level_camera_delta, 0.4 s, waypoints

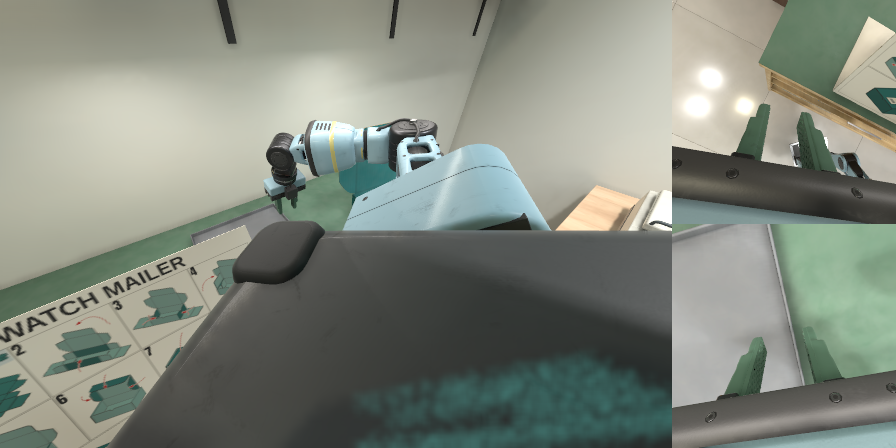R -160 439 584, -13 98 18, 80 -1 60, 40. L -432 335 -205, -33 91 26, 63 0 77, 30. Base. Head -73 41. Camera 1415, 0 66 75, 100 0 0

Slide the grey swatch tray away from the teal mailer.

R505574503500500500500 L500500500
